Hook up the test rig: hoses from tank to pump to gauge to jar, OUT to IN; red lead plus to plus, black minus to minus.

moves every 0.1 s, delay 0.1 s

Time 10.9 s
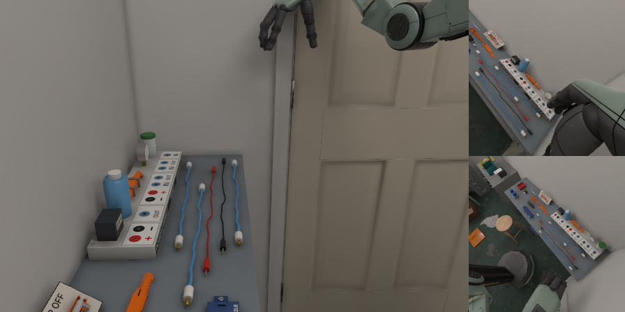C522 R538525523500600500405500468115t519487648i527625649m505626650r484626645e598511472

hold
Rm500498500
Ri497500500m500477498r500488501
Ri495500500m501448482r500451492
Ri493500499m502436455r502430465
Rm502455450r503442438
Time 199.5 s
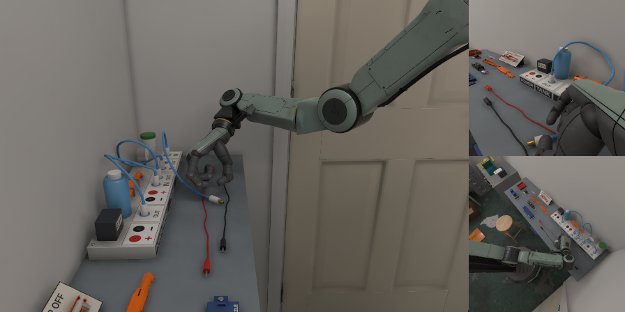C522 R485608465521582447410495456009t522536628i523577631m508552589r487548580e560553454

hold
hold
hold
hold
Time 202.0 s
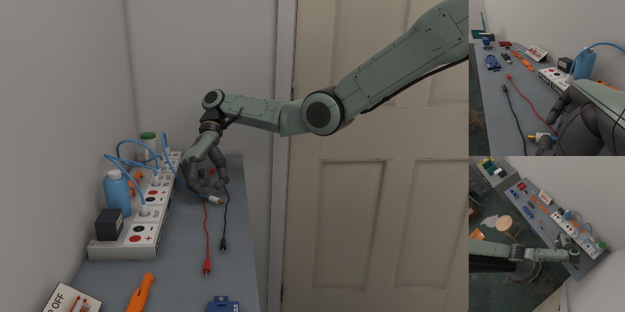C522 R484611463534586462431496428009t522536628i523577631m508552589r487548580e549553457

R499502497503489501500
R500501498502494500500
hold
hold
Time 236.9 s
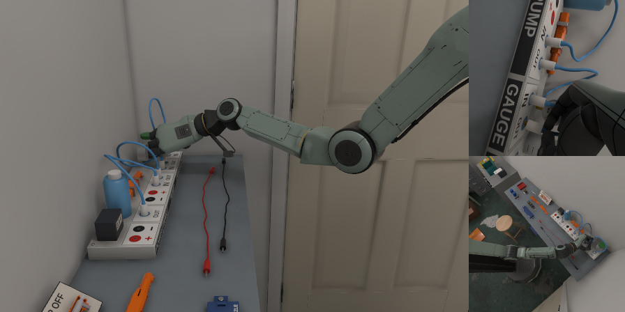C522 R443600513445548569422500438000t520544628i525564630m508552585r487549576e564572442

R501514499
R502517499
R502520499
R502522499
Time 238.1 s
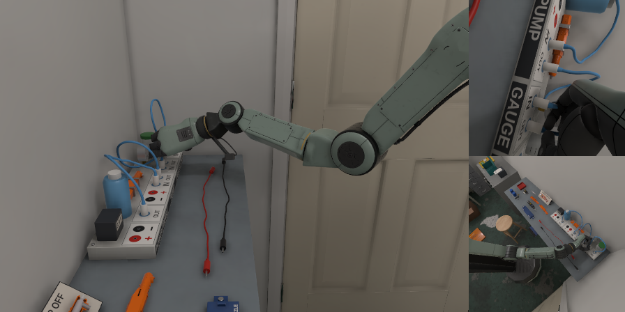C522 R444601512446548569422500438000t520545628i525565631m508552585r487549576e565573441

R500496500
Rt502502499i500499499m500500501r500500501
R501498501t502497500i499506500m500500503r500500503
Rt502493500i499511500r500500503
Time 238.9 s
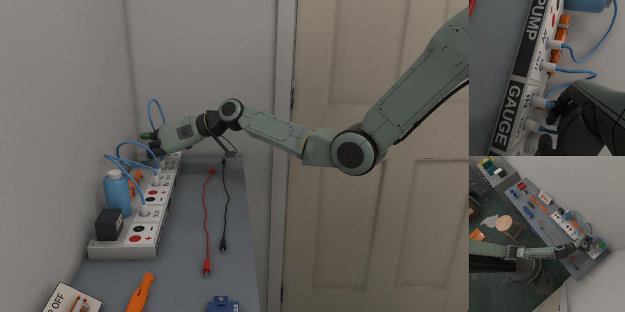C522 R444600512445548569422500438008t522537628i524576631m508552589r487548580e565572441

hold
R504498495t500499500i500501500
R508496490
R513494486
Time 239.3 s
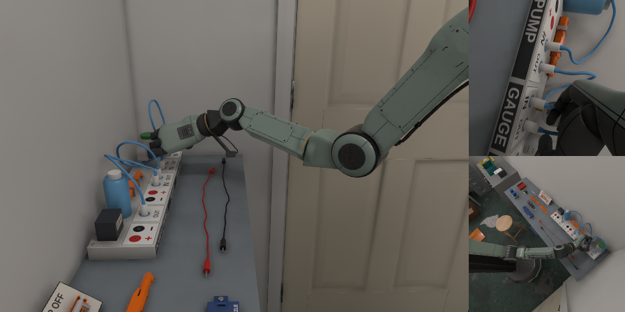C522 R446599510445548569422500438009t522536628i524577631m507552589r487548580e567574440

R516491483
R520488484
R522487487
R519490491499501500500
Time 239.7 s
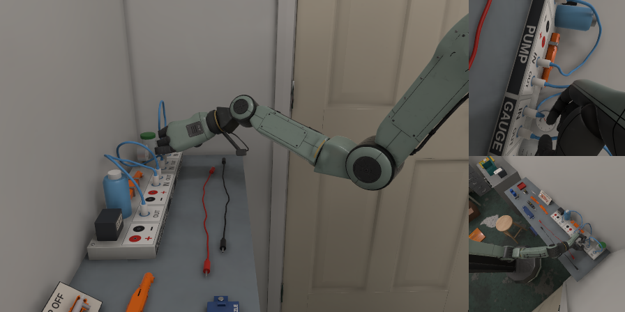C522 R454594503445548569422500438009t522536628i524577631m507552589r487548580e575579434

R515494495498503500500
R513498498498506500500
R513501499496508500500
R514503500494510500500
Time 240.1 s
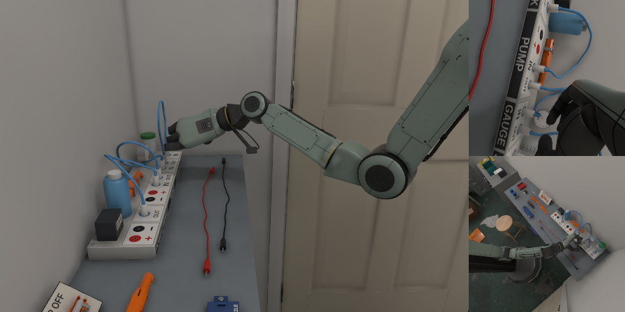C522 R461593502451551571417498444009t522536628i524577631m507552589r487548580e579582430

R514506502493512499500
R513509503493515499500
R511511504492516499500
R510511504492515499500
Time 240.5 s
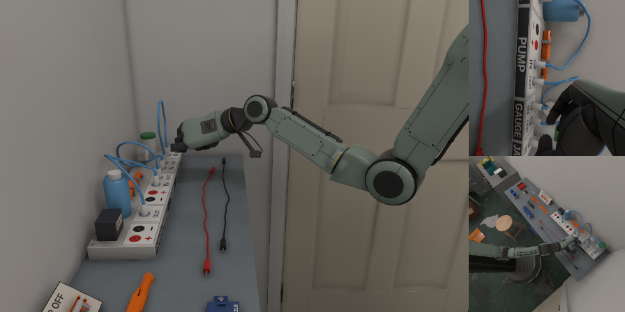C522 R467597503467560573407493464009t522536628i524577631m507552589r487548580e581583427

R509509504493514499500
R509509504494513500500
R509509505494513500500
R509510505493513499500
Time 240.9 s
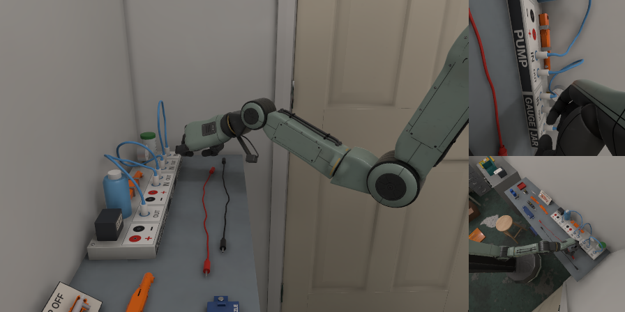C522 R472601505482568572402491484009t522536628i524577631m507552589r487548580e581583426

R508509504493513499500
R508509504493513499500
R509510504493513499500
R509510505494513499500
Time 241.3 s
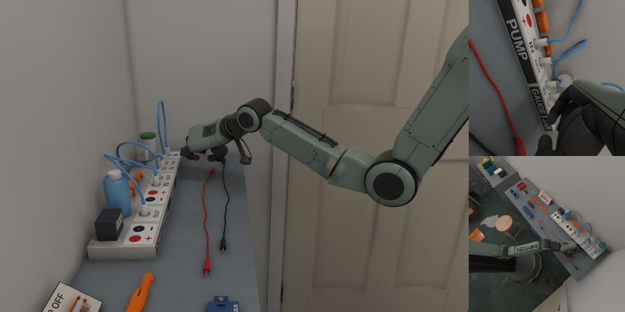C522 R477606507497575566401491506009t522536628i524577631m507552589r487548580e579582426

R508509505494512499500
R507507504494510499500
R506505503496508500500
R503503502498505500500
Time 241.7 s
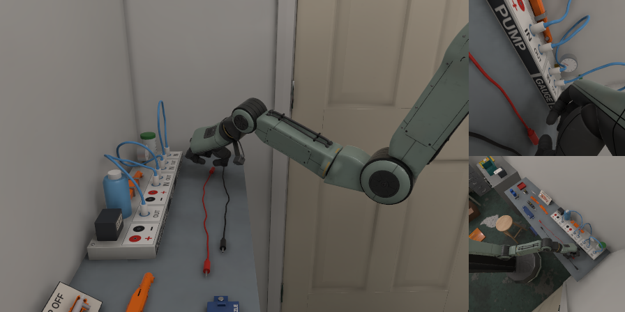C522 R480609509507581559403493522009t522536628i524577631m507552589r487548580e578582427

hold
hold
hold
R500508502500497500500
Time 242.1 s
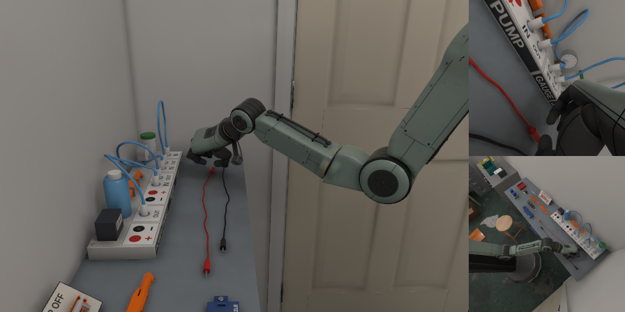C522 R481610509509581558403493523009t522536628i524577631m507552589r487548580e577582428

R501515503500495500500
R501515502
R500511501
R500509500
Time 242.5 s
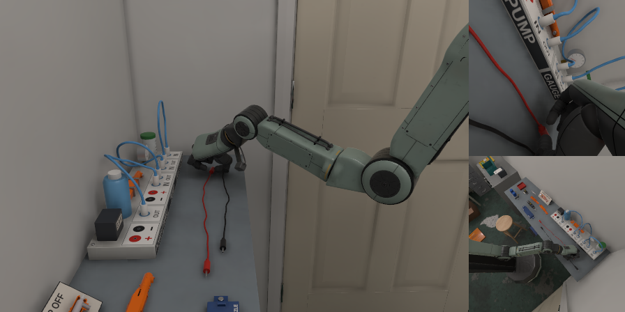C522 R481616510506581558402494519009t522536628i524577631m507552589r487548580e579582428

R500507500
hold
R500505500500499500500
Rt501502501i500496500
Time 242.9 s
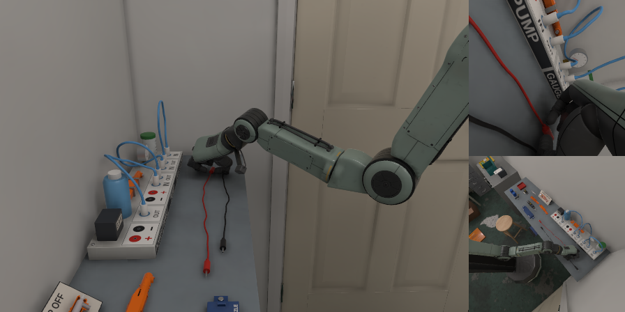C522 R481616510505581559402493519009t521537628i523577630m507552589r487548580e579582427

Rt501504501i501495500
hold
Ri501495500
Ri501495500
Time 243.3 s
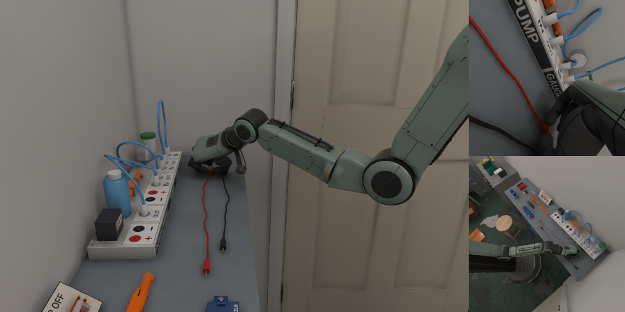C522 R480616510505581559402492518004t522540628i524574631m507552589r487548580e579582427

Ri500495500
Rt500502501i500495500
Rt500503501i500495500
Rt501503500i501495500
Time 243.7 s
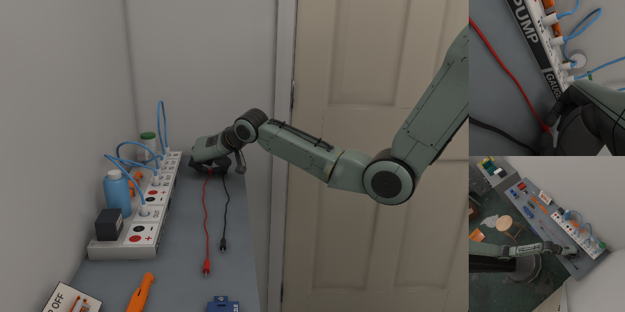C522 R480616510505581559402492518001t521542629i524571631m507552589r487548580e579582427

Rt501504500i501494500
Rt501502498i501496498r500500499
Rt502508495i502490494m500500497r500500497
Rt502514492i503485491m501500496r500500496
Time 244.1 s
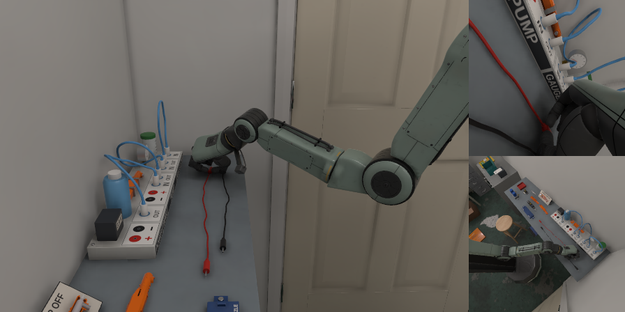C522 R480616510505581559402492518000t522543628i524570631m507552589r487549579e579582427

Rt502516492i503483491r500500496
Rm500500496r500500496
Rm500500496r500500497
Rt503516491m500500496r500500497
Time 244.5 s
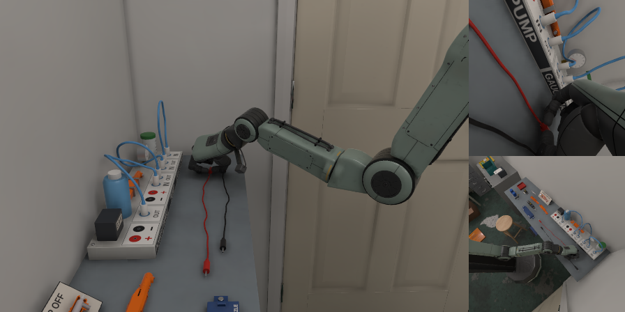C522 R480615510504581559402492519000t521544628i530569630m508552583r487549574e579582428

Rm500500496r500501497
hold
R501505499t503515491m500500496r500501497
R500500499
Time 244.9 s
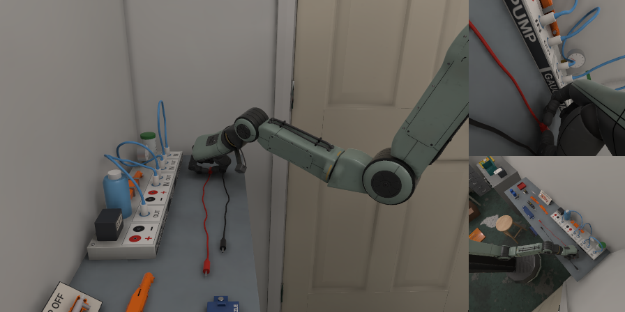C522 R480615510504581559402492519000t522544628i530569630m508552579r487550570e579582428

R497497500t503514492i497486492m500501498r500501497
R491496502t504514492m500502499
R488497503t504511494i498489494m500502499r500502498
R489501502t503507496i501494497m500501498
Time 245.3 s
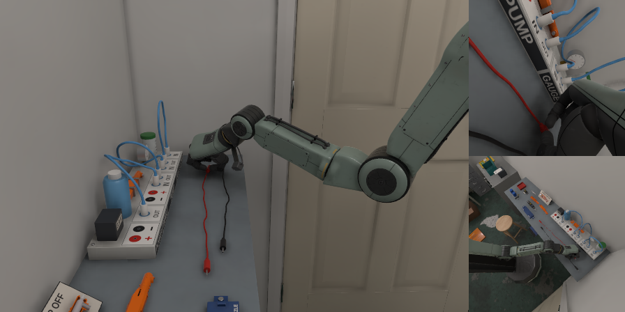C522 R477614511505581559402493518000t523544629i524568630m508554576r487551567e576581429

R492503501i501496498m500500499
R497505500t501506497
R500506500t501503499i500498499
Rt500500501i500499500
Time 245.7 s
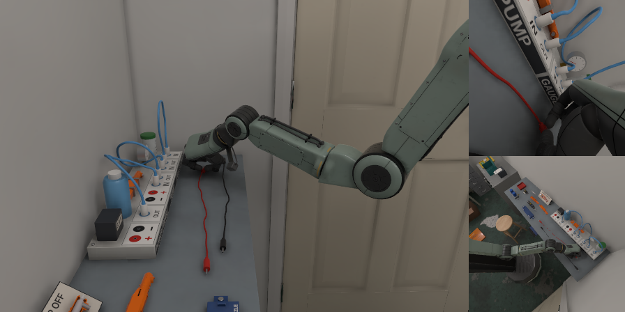C522 R475615511505581559402493518000t523544628i524569631m508554575r487552567e574580430

Rt500499501i500499500
Ri500500499
Rt501498500i500501500
Ri500502500
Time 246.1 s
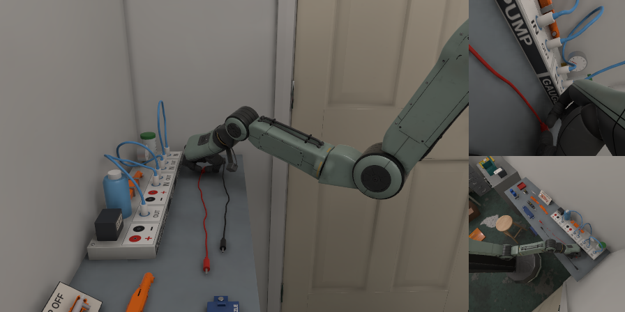C522 R475615511505581559402493518000t523542629i524570630m508554575r487552567e574580430

Rt500494500i499505500m500500501r500499501
Rt500492500i499508499m500499507r500498506
Rt499492500i499506499m500500508r500496508
R500500500i500502500m500500507r500497508
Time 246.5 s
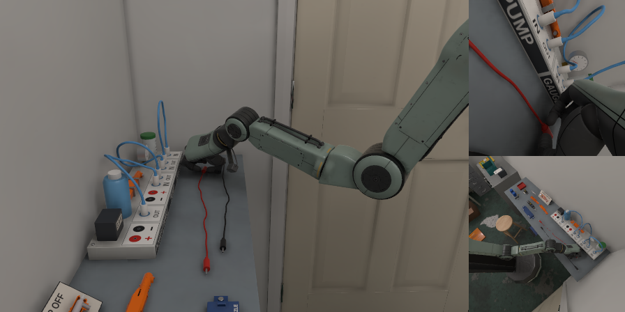C522 R475616511505581559402493518011t523535628i523577630m508553581r487549572e575580430

Rt499497501m500500507r500499506
Rt500500501m500499506r500500504
Rt500501500r500501503
Rt500502500r500500502
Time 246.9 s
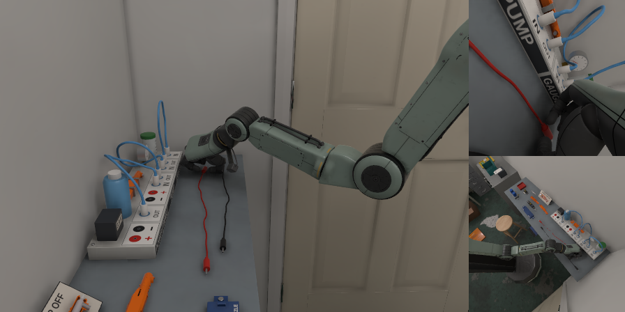C522 R475616511505581559402493518011t522534629i524577630m508553589r487548579e575580430

Rm500500501
R499500500500499500500t500502500
R498501500500495500500
R498502500500494500500
R499505499
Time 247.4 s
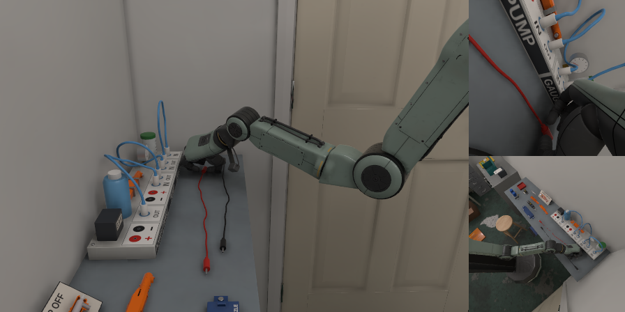C522 R475616511502581559401493513010t522536628i524577630m508553589r487548580e575580430

R500506499
hold
Rt502501500i500498499
Rt502504499i501495498m500500497r500501497
Rt503510497i502490496m500500496r500500496
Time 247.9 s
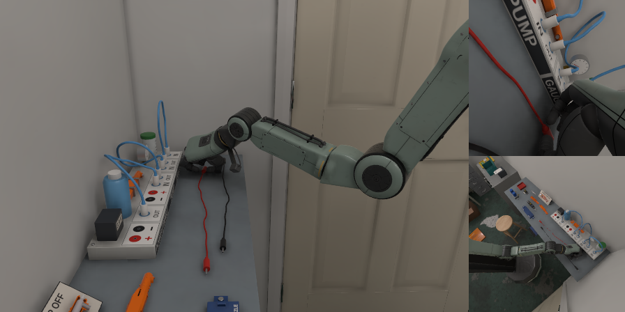C522 R475616511502581559401493512008t521537627i524575629m508553589r487548579e575580430

Rt503515494i503485493
Rt503514495m500500496r500500497
Ri502489495m500500496r500500497
Rt503513495i502488495m500500496r500500497
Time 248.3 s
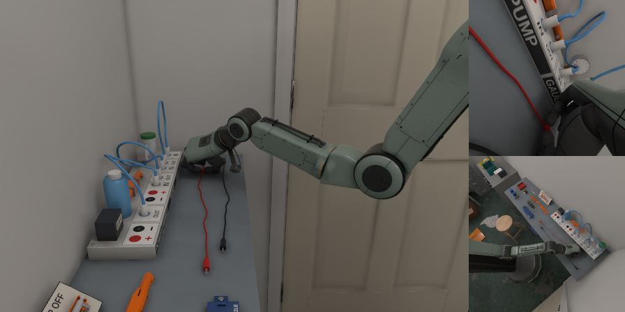C522 R475616511502581559401493513000t522543627i525570628m508553583r487549574e575580430

Rt503513494i502487495m500500496r500501497
Rt503514494i502486494m500500496r500501497
hold
R500503500t502514493m500501497r500501497
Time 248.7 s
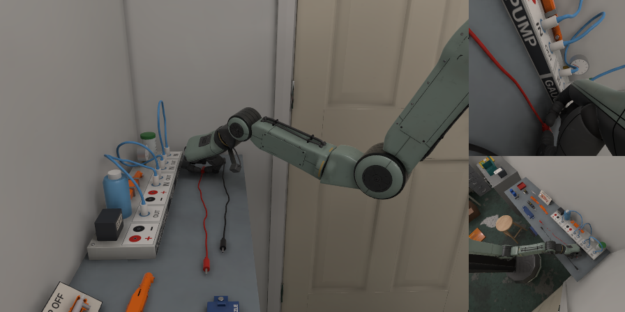C522 R474616511501581559401493513000t522543627i527570629m508553578r487549571e575580430

R500493497
R501481494499501501500t502512494i500488494m500501498r500501498
R501476493498504507500t502510495i500490495r500501498
R502480492496508512500t501506497i499494497r500501498
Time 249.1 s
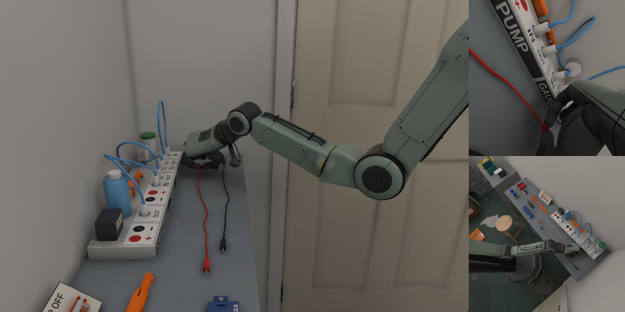C522 R475610509500582558402489515000t522543628i525569630m508554576r487551568e576581429

R502484491494509514500t502504498i500496498
R501485490494509514500
R501486489495510514500t502506497i501495497r500501500
R501486488495510514500t500505498i500495498
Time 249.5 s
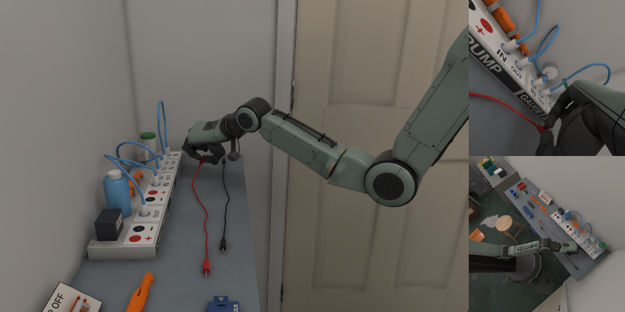C522 R475603504489585551410470531000t523546626i525566628m508554576r487552566e581583425

R501487487495510514500t500504499i501496499
R501487487495510513500t499497503i499503503m500498514r500496513
R501488486495510513500t499500503i500500503
R500488485495510513500t499502502i500498502
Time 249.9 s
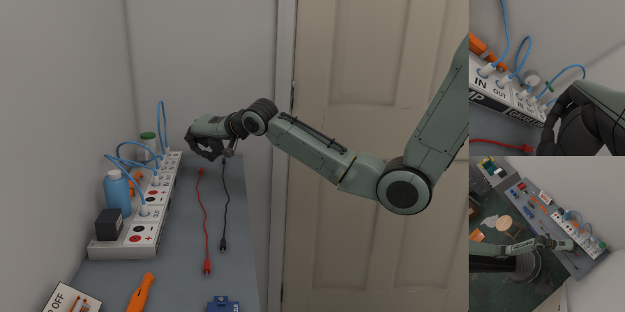C522 R475597498479586547424455547000t523546628i525566630m508552587r487548577e585585421

R500490486495509512500t499504501
R500494492t500503498i500497498m500501500
Rt501504498i501496498m500500496r500500496
Rt500502499i500497499
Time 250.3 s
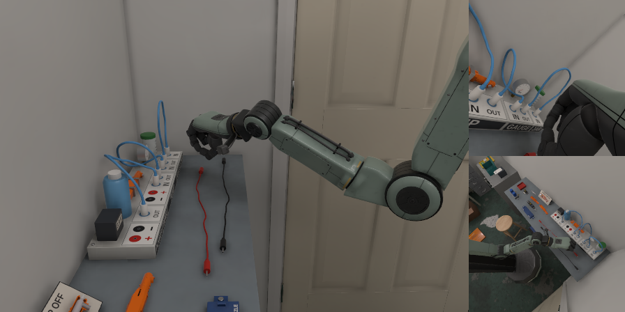C522 R475594494473585545433450555000t522549628i525564630m508552588r487548578e587586418

Rt500502499i500498499
R500502503501497497500t500499500i499502500m499500500r500500501
R499505505503494494500t500492500i499508500m500500503r500500503
R498509508504492491500t500488502i498512500r500500504
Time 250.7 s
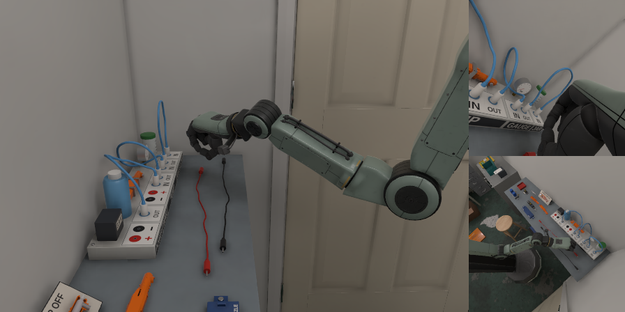C522 R474595495475585546428452550000t522546629i525566631m508552587r487548577e586585419

R498511511505490489500t501490500i499510500m500500503
R497511511505489489500t500494500
R497511511506490489500t500498499
R498512510506490489500
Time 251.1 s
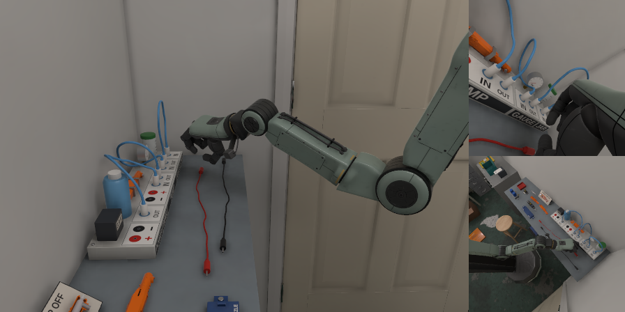C522 R474600500483585549414462535009t522536629i524576631m508552589r487548580e583584423

R498511510505489489500
R498511511505489488500
R498511511505489488500
R498511511505490489500
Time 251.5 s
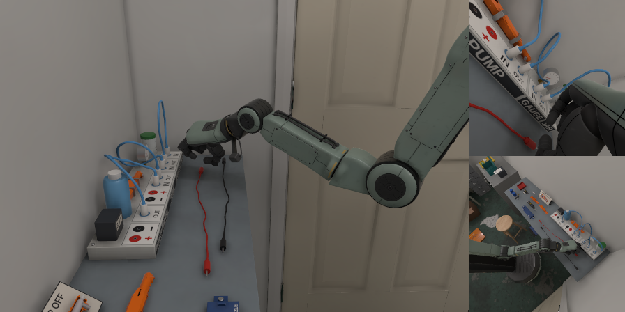C522 R473605505489583554404477517009t522536629i524576631m508552589r487548580e579582427

R498512510505490489500
R498510508505491490500
R499507506503493493500
R499503504502496496500
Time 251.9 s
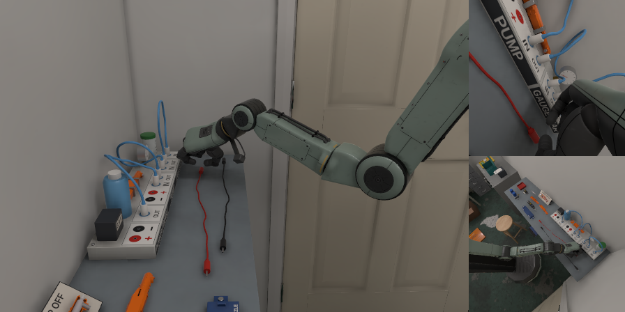C522 R472610509494581558400490502009t522536629i524576631m508552589r487548580e576580431

R500501501
hold
hold
R500507500499502501500
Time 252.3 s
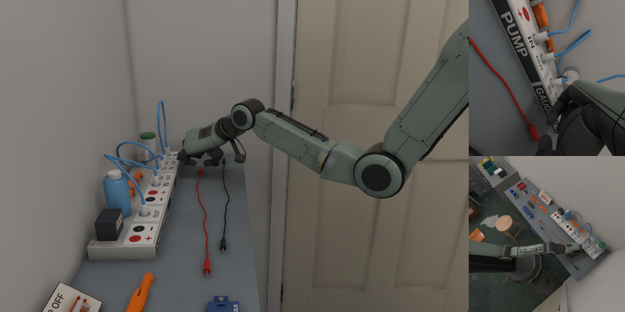C522 R472610509494580559400492501009t522536629i524576631m508552589r487548580e576580431

R500513501
R500514500
R500511500500501500500
R500509500
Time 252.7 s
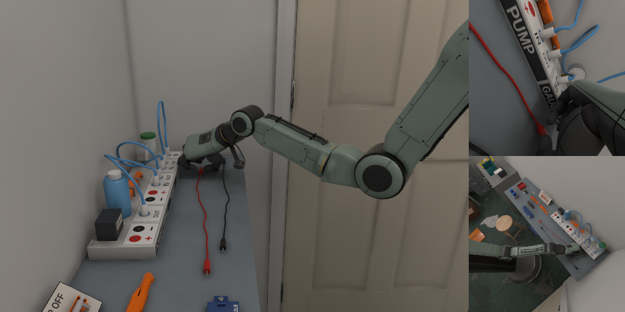C522 R472615509495581558400491504009t522536629i524576631m508552589r487548580e576580430

R500506500
R500505500
hold
Rt502499501
Rt501503501i500496500
Rt501504501i500495500
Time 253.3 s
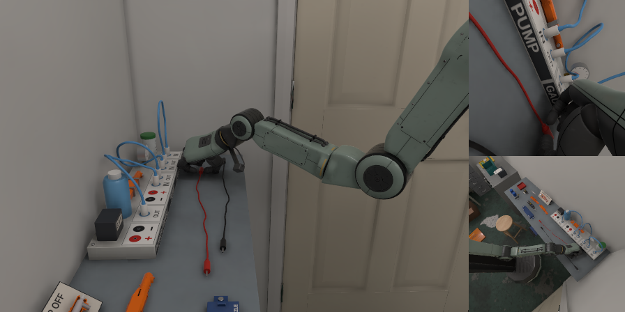C522 R472616509495581559400491504008t521537628i524576631m508552589r487548580e576580430

hold
Ri501495500
Ri500495500
Rt501502500
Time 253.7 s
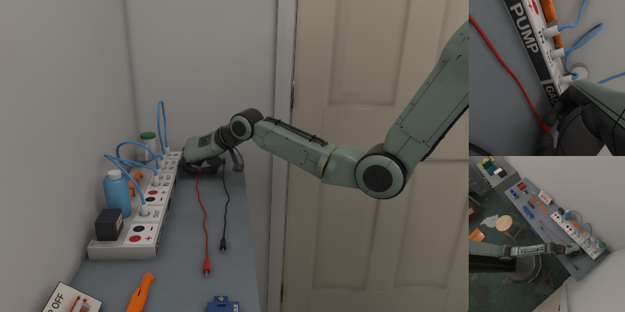C522 R472616509494581559401490504002t521541628i524571631m508552589r487548580e576580430

Rt501503500i501495500
Rt501504500i501495500
R502505500t501499500i500499499
Rt501505497i501493496m500500498r500501498
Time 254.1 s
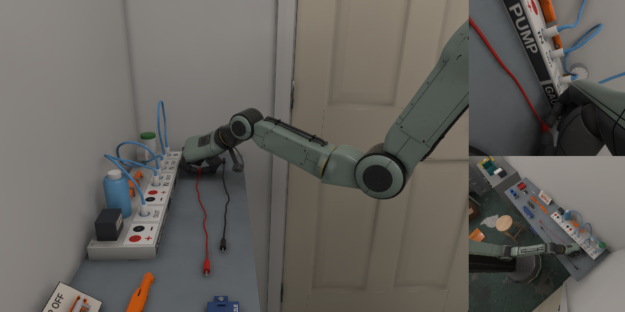C522 R472616509494581559401490504000t522542629i524570631m508552589r487548580e576580430

Rt502511494i502487493m500500496r500500496
Rt503516492i504484491
Rm500500496r500500496
Ri504483491m500500496r500500497
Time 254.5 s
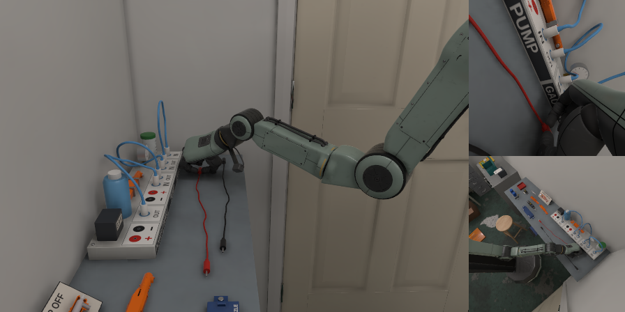C522 R472616509494581559401490504000t522543628i524569630m508552585r487548575e576580430

Rt503516491m500500496r500500497
Rm500500496r500501497
hold
R502503500t502515492i503484491m500500496r500501497
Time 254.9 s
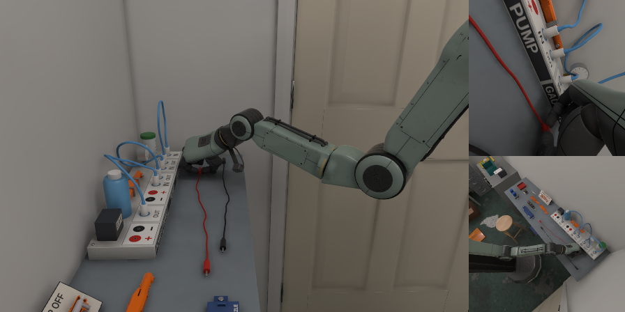C522 R472616509494581559401490504000t522543628i524569631m508552580r487549571e576580430

R502499500t502514493i503485492r500501497
R502496500i502486492m500501497r500501497
R502493500t503513494r500501498
R501490500t503509496i501490495m500502498r500502498
